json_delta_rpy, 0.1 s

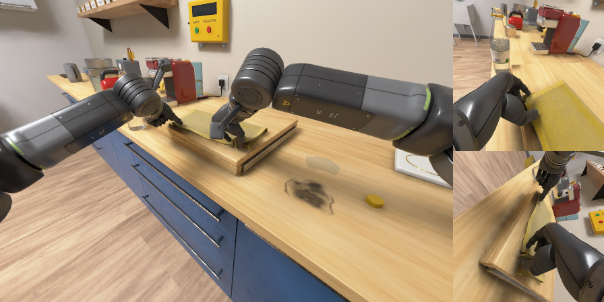R 650 -58 71, 33 -34 -88, 71 71 0, 14, tips 15 26 124, 15 67 125, 7 44 75, -10 40 66, -21 39 60. L 800 133 74, 52 -48 -70, -68 -73 0, 21, tips 15 -22 124, 15 -72 126, 6 -43 74, -10 -40 66, -21 -39 60. Head -4 16. Camera 232 -6 296, 85 -7 -53, -7 -100 2

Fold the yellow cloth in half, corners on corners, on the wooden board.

{"right": {"position": {"x": 0.0, "y": -0.3, "z": -1.9}, "grip": 0.15}, "left": {"position": {"x": 0.5, "y": 0.0, "z": -1.2}}}
